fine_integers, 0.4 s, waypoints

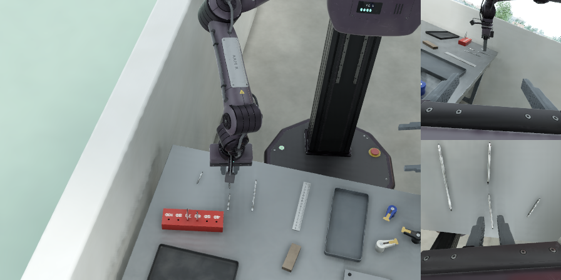R 488 -392 36, -21 -2 -98, 8 -100 0, 22. L 438 79 111, 3 -99 -11, -97 -6 25, 110. Camera 1531 -391 1437, -63 -3 -77, -6 100 1
48805,-39177,3554,31119,1307,-3396,2165,43791,7919,11120,14303,-10662,10008,11000

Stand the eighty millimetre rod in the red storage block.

48816,-39247,1217,31116,1308,-3406,1265,43793,7908,11112,14297,-10666,10014,11000
